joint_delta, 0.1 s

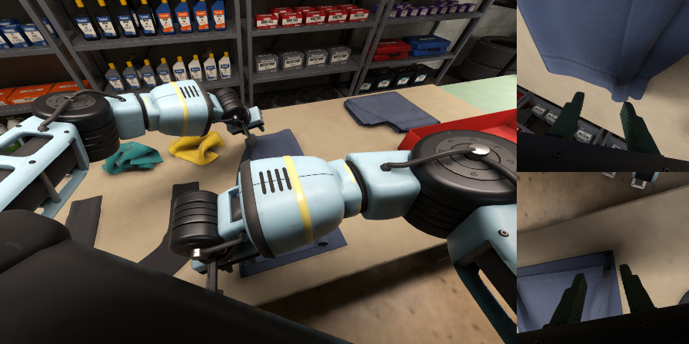R joints 114 -14 -104 101 -94 89 -96, 296 102 882, 11 -18 -98, -51 84 -21, 43. L joints 109 30 -102 67 -111 41 -106, 738 213 890, 60 -14 -79, -29 88 -37, 47. Torso joints 432. Base. Head 17 49. Camera 175 23 1339, 63 20 -75, 30 -96 0

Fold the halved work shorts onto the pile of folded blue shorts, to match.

R512521530512518501487506 L521511504526516536500504 B500500500 E500500
